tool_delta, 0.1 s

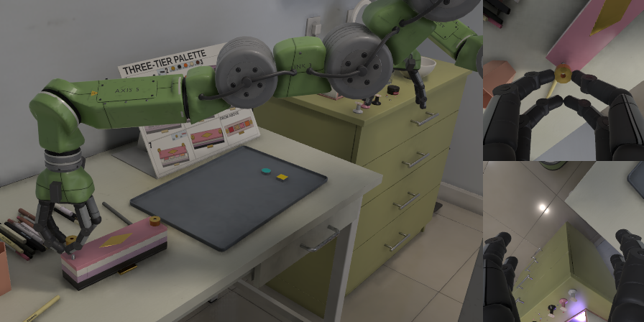R 442 491 1425, 0 100 0, -100 0 -2, 126, tips 18 -74 147, 18 74 147, -18 74 147, -18 -74 147. L -273 593 838, 0 100 -7, 100 -1 -8, 18, tips 18 16 146, 18 -18 146, -18 -8 143, -18 8 143. Base. Camera 695, 3 44 90, 100 -6 0

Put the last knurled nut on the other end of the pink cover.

R500500500500500500500 L501501517500501500485t500493498i500510497m500500500r500499500 B500500500
